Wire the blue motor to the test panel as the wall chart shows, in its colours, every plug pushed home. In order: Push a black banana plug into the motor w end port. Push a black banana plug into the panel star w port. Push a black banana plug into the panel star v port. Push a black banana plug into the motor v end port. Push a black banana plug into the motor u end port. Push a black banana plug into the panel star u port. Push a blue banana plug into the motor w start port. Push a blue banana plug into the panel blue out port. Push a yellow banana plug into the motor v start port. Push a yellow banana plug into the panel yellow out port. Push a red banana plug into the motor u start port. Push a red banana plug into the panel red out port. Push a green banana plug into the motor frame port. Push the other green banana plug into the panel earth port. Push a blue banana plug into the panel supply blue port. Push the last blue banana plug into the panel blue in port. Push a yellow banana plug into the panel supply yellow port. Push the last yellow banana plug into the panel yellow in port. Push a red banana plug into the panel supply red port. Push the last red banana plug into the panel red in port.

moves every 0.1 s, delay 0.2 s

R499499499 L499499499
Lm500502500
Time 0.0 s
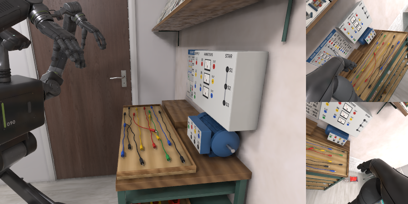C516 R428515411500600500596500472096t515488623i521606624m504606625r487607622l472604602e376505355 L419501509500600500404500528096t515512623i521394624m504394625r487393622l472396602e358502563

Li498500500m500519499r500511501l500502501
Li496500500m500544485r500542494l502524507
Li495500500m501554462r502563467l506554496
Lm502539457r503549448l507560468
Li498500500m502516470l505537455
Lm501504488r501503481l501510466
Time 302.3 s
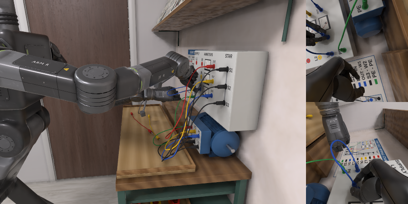C516 R546546452564572527488474596001t515534624i516556626m507544573r490540564l479539558e465526361 L531570494566530569425522563009t515471625i516436626m506457574r490460566l479461559e410576502

R506498498m500500497r500500497l501501497
R509498497t505532484i507465480m500500497
R511498496t505535481i508462477m500500497r500500497l500500498
R513498494m500500497l500500498
R514498494m500500497r500501497l500500498
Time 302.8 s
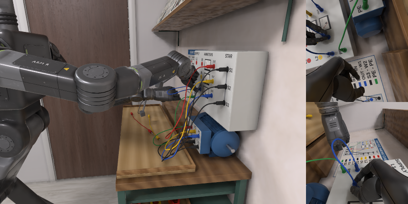C516 R547546452564572528487474596000t517536624i517556626m507544568r490540560l479540554e465526364 L531569494566530569425522563009t515471625i516436626m506457574r490460566l479461559e410576502

R512498495t503534482m500500497l500501498
R510499495
R504499497m500501498r500501499
R500499499
R499499499
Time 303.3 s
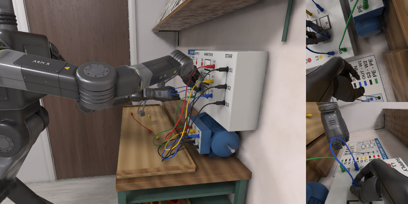C516 R548546452563572528487474596000t517536623i517557626m507544564r490541557l479541552e465526365 L531569494566530569425523563009t515471625i516436626m506457574r490460566l479461559e410576502

Rt504535482m500500499r499501499l500501499
hold
hold
Rt502519493i504479491 L494498499499499503500t500501500i500499500
Rt500501500i500499500r501500500l500499501 L489497499497498506500
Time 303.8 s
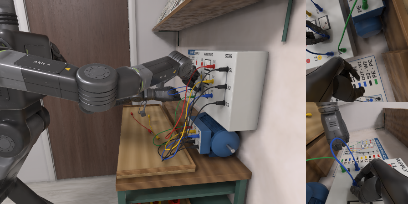C516 R548546452564572528488474596000t516536623i516556626m507545563r490542556l478542551e465526364 L531570494566530569425522563009t515471625i516436626m506457574r490460566l479461559e410576502

R500498498t500499500i500501500 L479496498495498511500
R498497498500500500500i500501500 L470497497493498515500
R493493497t500499499i500501499 L460497497493499518500
R488489495502501501500t500501499i500499499 L454497498494500520500
R483489494505505503500t500495499i500506499m500500502r499499502l501500501e498497478 L450497499495499520500
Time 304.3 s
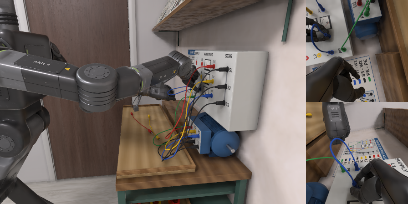C516 R547546452564572528488474596004t516533624i516560626m507545563r491542556l478541552e465525363 L520570493557548567420513559011t515472625i516435626m506457574r490460566l479461559e408576507

R479492495509508504500t499492501i499509500m500500504r499499504e496500474 L449498501495497520500
R477496495512510503500t499493501m500499504l501499505 L450500505495493518500
R474500496515510502500m500499507r500499506l500499504 L453502510496489514500
R470501496517509501500m499500504l500499502 L459506517497484508500
R466500496519508501500m499501504r500499505l500500502 L467510526498481503500
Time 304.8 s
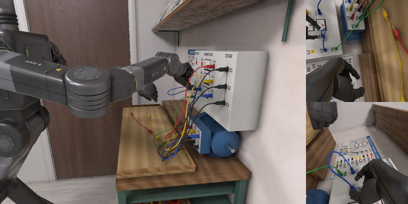C516 R537543449565570530502459591014t515527624i515568626m507544568r490541561l479540556e463528349 L494570494534568565415493553011t515472625i516435626m506457574r490460566l479461559e404576510

R463500495518507504500i500499500m500500502r500500502 L480515534498479499500
R463500494517506508500m500500502r500500502 L495520537498479496500
R465500493515505512500m500500502l500500502 L509526536498480494500
R465501493513504515500m500500502 L517529532498480493500
R466501493510503516500 L518529523498481493500
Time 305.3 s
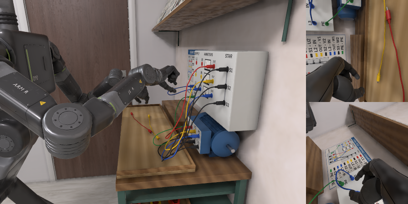C516 R519543447562566543518435574015t515526624i515568626m506544572r490540566l478540558e451550343 L486579510513571569403496522011t515472625i516435626m506457574r490460566l479461559e395580510

R465501493509503518500l501499501 L516528516497482493500
R465501493507502519500 L511521508497485495500
R464502493507502520500 L507515504498488497500
R465503493506502520500 L503507501499493498500
R466505493505503520500
